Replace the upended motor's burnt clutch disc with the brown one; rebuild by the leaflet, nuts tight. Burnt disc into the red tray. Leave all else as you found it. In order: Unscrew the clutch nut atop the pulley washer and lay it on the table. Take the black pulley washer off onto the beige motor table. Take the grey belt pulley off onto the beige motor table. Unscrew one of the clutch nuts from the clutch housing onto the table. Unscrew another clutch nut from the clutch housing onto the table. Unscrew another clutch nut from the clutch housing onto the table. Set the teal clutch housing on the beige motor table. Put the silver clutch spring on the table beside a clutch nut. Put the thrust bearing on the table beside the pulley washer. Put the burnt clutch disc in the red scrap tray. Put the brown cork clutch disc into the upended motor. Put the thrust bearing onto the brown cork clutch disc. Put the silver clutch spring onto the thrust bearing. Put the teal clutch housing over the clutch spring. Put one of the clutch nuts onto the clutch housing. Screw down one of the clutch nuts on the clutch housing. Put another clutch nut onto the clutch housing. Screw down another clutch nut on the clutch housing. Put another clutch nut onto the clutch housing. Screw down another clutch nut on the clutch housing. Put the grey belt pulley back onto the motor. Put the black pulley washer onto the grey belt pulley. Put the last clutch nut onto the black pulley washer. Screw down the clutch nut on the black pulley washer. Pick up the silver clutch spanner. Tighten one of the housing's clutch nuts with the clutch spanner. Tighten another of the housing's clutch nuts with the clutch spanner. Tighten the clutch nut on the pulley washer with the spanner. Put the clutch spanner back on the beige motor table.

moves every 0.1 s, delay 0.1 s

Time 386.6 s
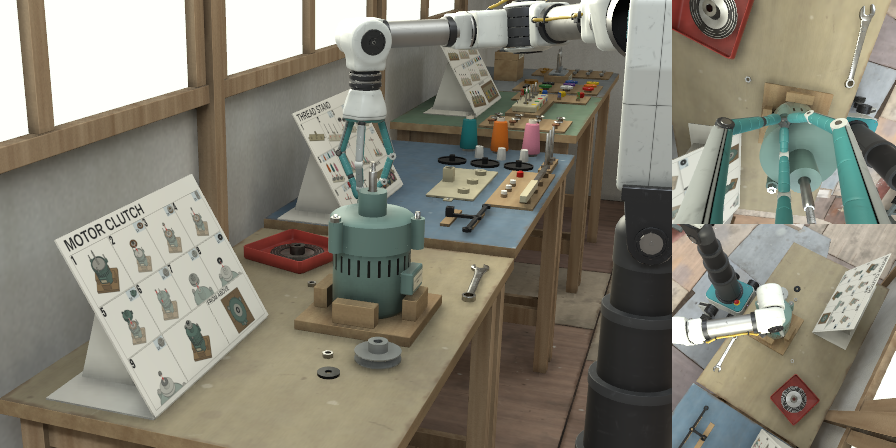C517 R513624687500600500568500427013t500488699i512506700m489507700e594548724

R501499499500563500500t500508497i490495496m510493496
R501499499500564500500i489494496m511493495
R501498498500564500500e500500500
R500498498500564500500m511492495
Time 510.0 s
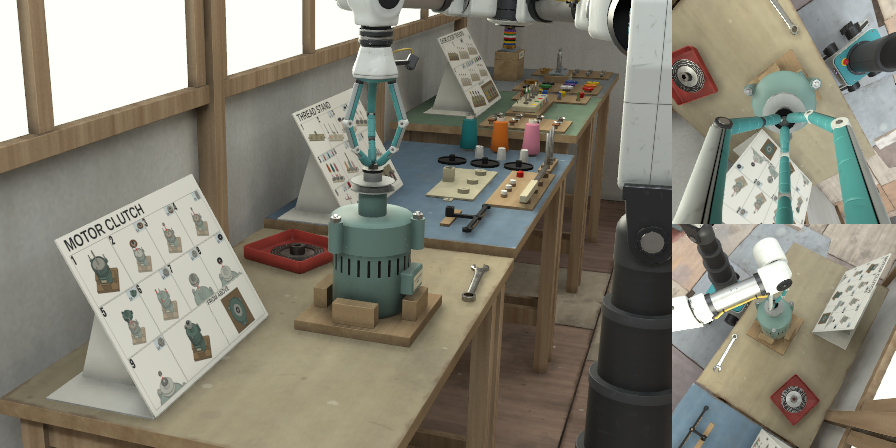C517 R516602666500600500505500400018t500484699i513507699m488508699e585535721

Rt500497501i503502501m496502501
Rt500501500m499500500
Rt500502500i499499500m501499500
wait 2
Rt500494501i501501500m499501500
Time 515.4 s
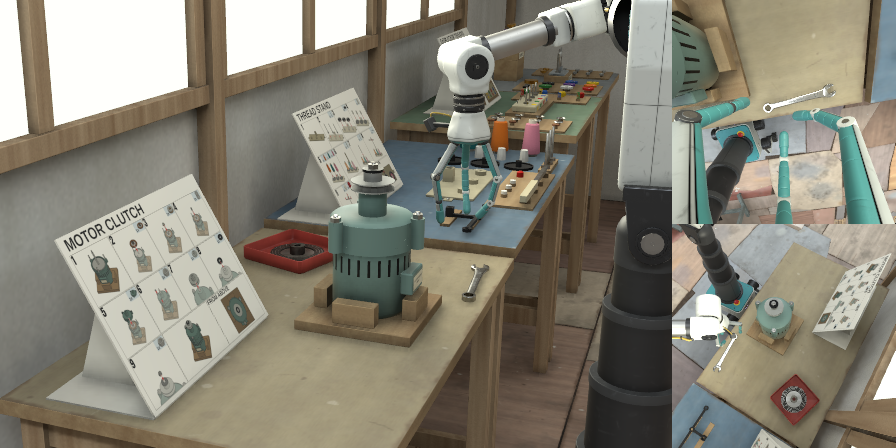C517 R565637700504600502585495552059t500435700i519511700m481511700e641538729

R509531505501477500500
R509532504501477500500
R508533503500477500500
R506534502500476500500
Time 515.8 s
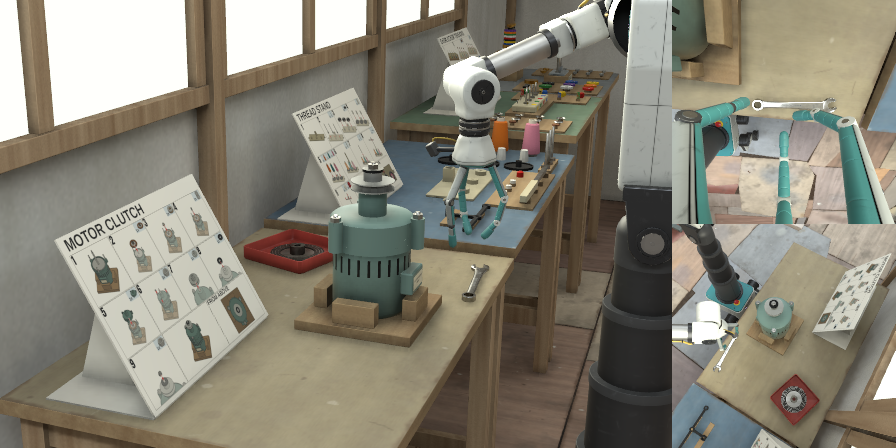C517 R569649702504600504567495574060t500435700i519511700m481511700e641540729

R505535502500477500500
R504535501501477500500e489507501
R503534500501479500500e488507501
R502527499501482501500e490504501
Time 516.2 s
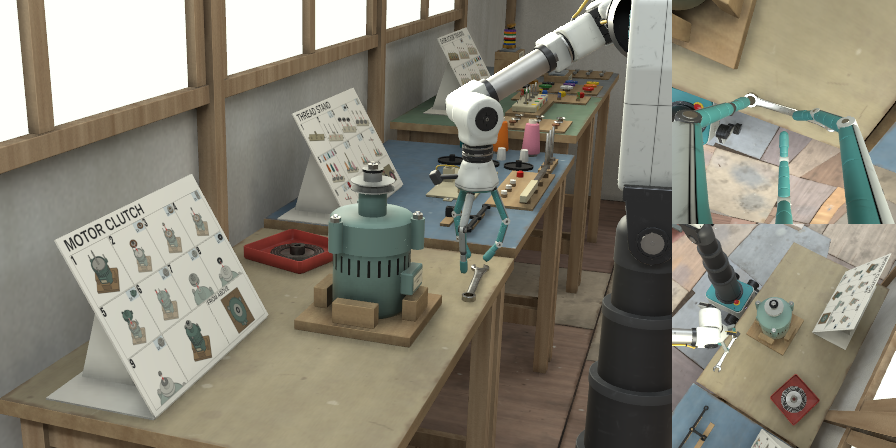C517 R570662703503600505543494590060t500435700i519511700m481511700e639543729

R502520499501487500500
R501511499
R501504499500497500500
hold
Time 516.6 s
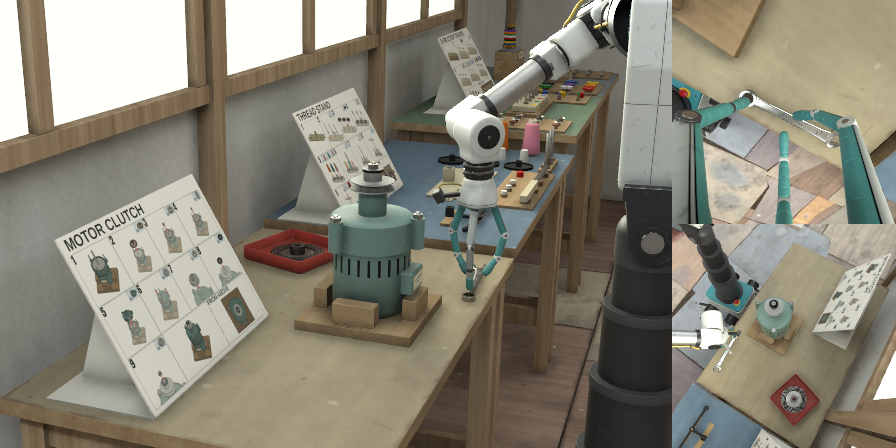C517 R570669703502600506529493596060t500435700i519511700m481511700e634544729

R501499499
hold
R500500499
R500504499
R499508498
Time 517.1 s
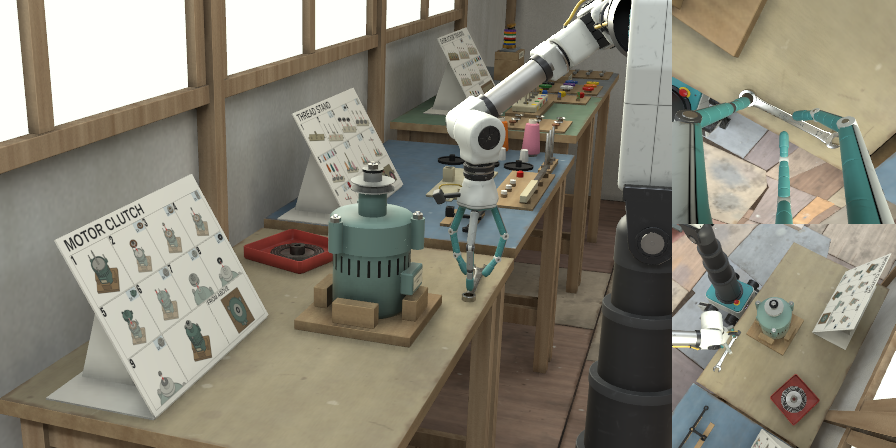C517 R570669703502600506528494596060t500435700i519511700m481511700e634544729

R500512498
R500512498
R500508499
hold
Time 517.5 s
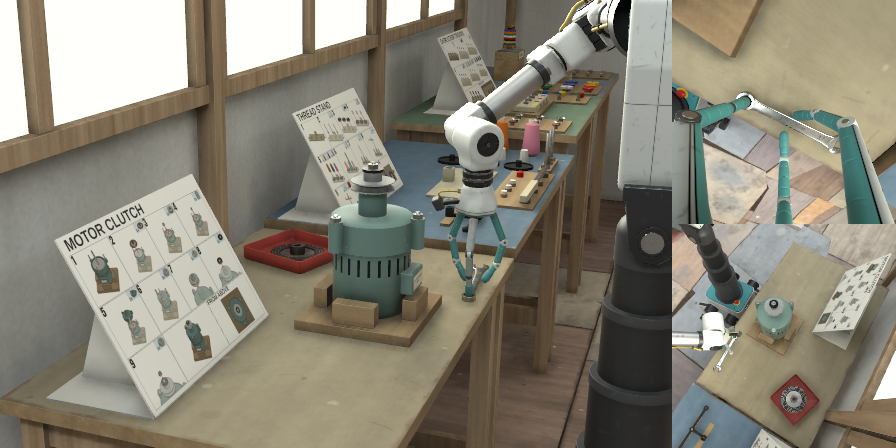C517 R570673703502600506528494596060t500435700i519511700m481511700e632546729

hold
hold
Ri494496501m506497501
Ri493496500m507496500
Ri492495499m508495499
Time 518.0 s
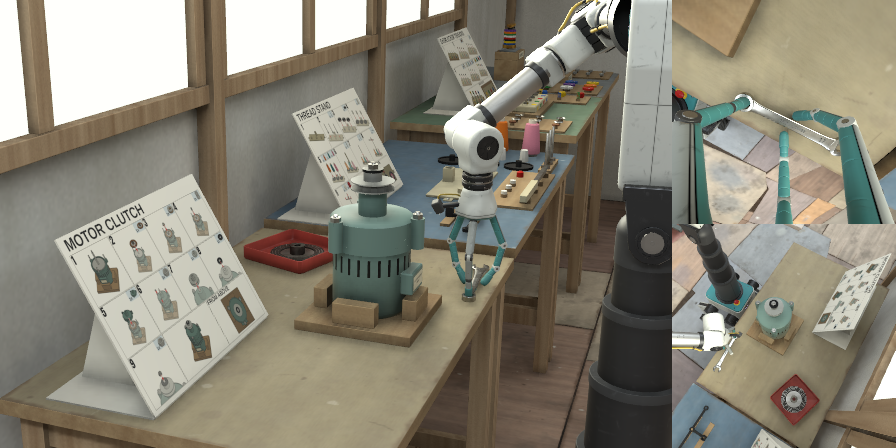C517 R570674703502600506529494596058t500435700i518510700m482510700e632546729

Ri491495498m509495498
Ri491495498m509495498
hold
Ri490496498m510496498
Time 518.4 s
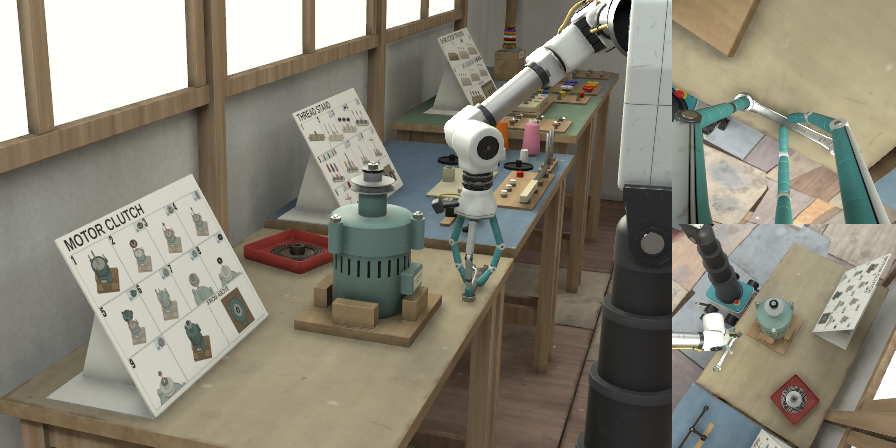C517 R570674703502600506529494596047t500435700i511506700m489506700e632546729

Ri488497496m512497496
Ri486497495m514497495
Rt500501500i485498495m515498495
Ri485499495m515499495
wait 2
R501496499499500500500
R501491499498500501500
R501482499498500501500
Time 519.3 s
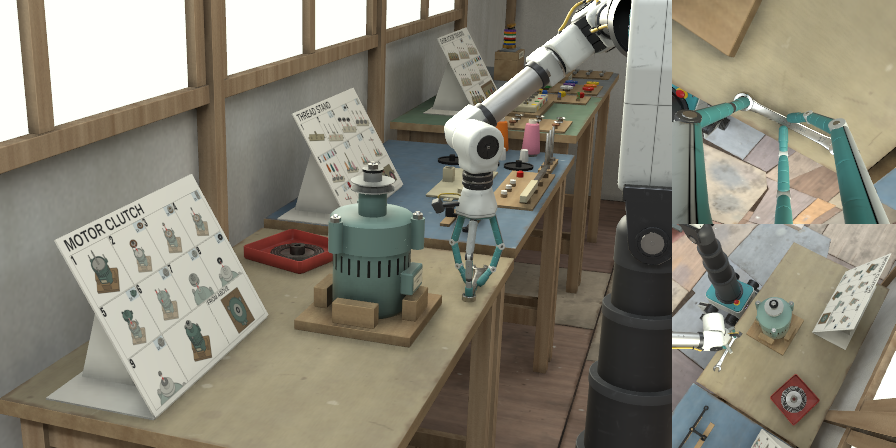C517 R570673703502600505528494596046t500435700i511505700m489505700e632546729

R500474500498500501500
R497467500498500501500
R492465501497501501500
R480470502497502501500
